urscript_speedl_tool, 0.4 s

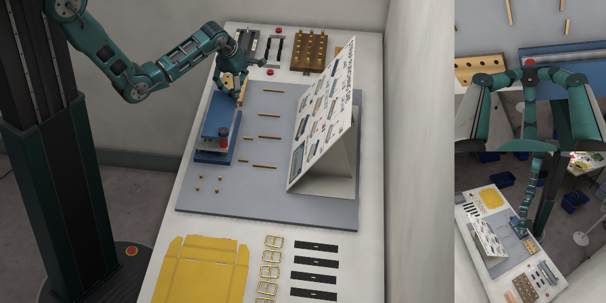R -3 1231 1608, 0 100 0, -71 0 -71, 25, tips 0 -22 152, 19 11 151, -17 10 152. Base. Camera 1358, -1 68 73, 100 2 0

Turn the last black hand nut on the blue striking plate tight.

speedl(in_tool([0.000, -0.001, 0.001, 0.00, 0.00, 0.00]), a=5)
rq_move(199)
set_thumb([0.000, -0.016, 0.003])
set_index([0.015, 0.010, 0.003])
set_middle([-0.016, 0.008, 0.004])
set_base([0.000, 0.000, 0.000])
